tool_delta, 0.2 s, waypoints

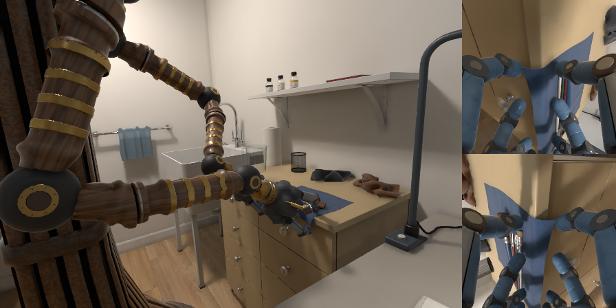R 211 351 713, 66 61 45, -75 56 35, 66, tips 0 -42 179, 43 0 179, 0 43 179, -43 0 179. L 130 351 861, 73 61 32, 11 -56 82, 65, tips 0 43 179, 43 0 179, 0 -42 178, -43 0 179. Base. Camera 494, -1 18 98, 100 7 0

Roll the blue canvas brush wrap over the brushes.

R502500501505500502501t500500500i500500500m500500500r500500500 L502500500495499498501t500500500i500500500m500500500r500500500 B500500500
